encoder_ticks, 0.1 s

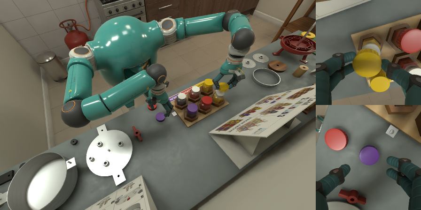R joints 116 45 -66 111 97 -97 60, 421 -17 880, -1 0 -100, 84 54 -1, 62, tips 0 -40 145, 12 39 146, -12 39 146. L joints 101 86 -52 107 100 -101 119, 494 305 931, 4 0 -100, -32 -95 -1, 40, tips 0 28 145, 12 -28 146, -12 -30 146. Torso joints 353. Base. Camera 767 -181 1464, -53 24 -82, 49 87 -6
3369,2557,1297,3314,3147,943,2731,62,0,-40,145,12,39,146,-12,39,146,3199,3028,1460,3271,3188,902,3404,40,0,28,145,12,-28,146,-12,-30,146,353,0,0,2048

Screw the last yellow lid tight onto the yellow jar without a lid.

3370,2558,1297,3315,3148,942,2731,63,0,-40,145,12,40,146,-12,39,146,3202,3020,1447,3277,3184,916,3531,26,0,5,136,12,-10,141,-12,-11,141,352,0,0,2048
